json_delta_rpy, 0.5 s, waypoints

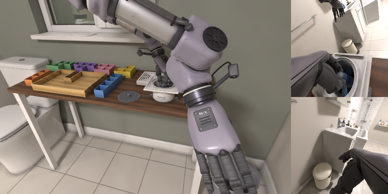R 606 -69 133, 41 15 -90, 35 -94 0, 96, tips 15 -12 123, 26 105 124, 5 106 125, -16 106 122, -40 102 103. L 302 327 67, 0 1 -100, -87 50 1, 18, tips 15 -29 124, 22 -62 125, 5 -62 125, -12 -43 56, -28 -40 50. Base. Camera 553 -344 427, -40 76 -51, 90 44 -3

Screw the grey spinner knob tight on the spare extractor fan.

{"right": {"position": {"x": -0.1, "y": 0.5, "z": 0.0}, "thumb": {"thumb_x": 0.0, "thumb_y": 0.1, "thumb_z": 0.0}}, "left": {"position": {"x": -1.4, "y": 1.3, "z": 0.0}, "rotation": {"roll": -0.8, "pitch": 0.1, "yaw": -63.8}, "grip": 0.03, "thumb": {"thumb_x": 0.8, "thumb_y": -18.5, "thumb_z": -5.9}, "index": {"index_x": -1.0, "index_y": 9.8, "index_z": -3.1}, "middle": {"middle_x": 0.0, "middle_y": 10.4, "middle_z": -4.3}, "ring": {"ring_x": 0.2, "ring_y": 0.4, "ring_z": 0.4}, "little": {"little_x": 0.4, "little_y": 0.8, "little_z": 0.7}}, "base": {"forward": -0.1, "left": 0.2, "turn_left": 0.0}}
